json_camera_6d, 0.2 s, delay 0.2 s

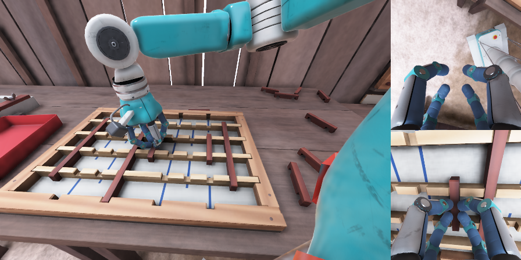R -104 29 357, 11 78 61, -65 -41 64, 14, tips 0 -14 121, 12 0 121, 0 13 121, -16 0 122. L -435 80 -21, 1 79 61, 39 -56 73, 31, tips 0 22 123, 22 0 123, 0 -22 123, -22 0 123. Base. Head -43 38. Camera 277, 0 -79 -61
{"right": {"position": [-0.104, 0.029, 0.357], "rotation": [-0.755, 0.467, -0.461, -0.647, -0.414, 0.640], "gripper": 0.014, "thumb": [0.000, -0.014, 0.121], "index": [0.012, 0.000, 0.121], "middle": [0.000, 0.013, 0.121], "ring": [-0.016, 0.000, 0.122]}, "left": {"position": [-0.435, 0.080, -0.021], "rotation": [-0.922, -0.229, 0.312, 0.387, -0.562, 0.731], "gripper": 0.031, "thumb": [0.000, 0.022, 0.123], "index": [0.022, 0.000, 0.123], "middle": [0.000, -0.022, 0.123], "ring": [-0.022, 0.000, 0.123]}, "base": [0.000, 0.000, 0.000], "head": [-0.752, 0.658]}

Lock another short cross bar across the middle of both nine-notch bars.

{"right": {"position": [-0.103, 0.027, 0.356], "rotation": [-0.755, 0.465, -0.463, -0.647, -0.414, 0.640], "gripper": 0.030, "thumb": [0.000, -0.021, 0.123], "index": [0.022, 0.000, 0.123], "middle": [0.000, 0.022, 0.123], "ring": [-0.022, 0.000, 0.123]}, "left": {"position": [-0.435, 0.080, -0.021], "rotation": [-0.922, -0.229, 0.312, 0.387, -0.562, 0.731], "gripper": 0.031, "thumb": [0.000, 0.023, 0.123], "index": [0.023, 0.000, 0.123], "middle": [0.000, -0.022, 0.123], "ring": [-0.022, 0.000, 0.123]}, "base": [0.000, 0.000, 0.000], "head": [-0.752, 0.658]}
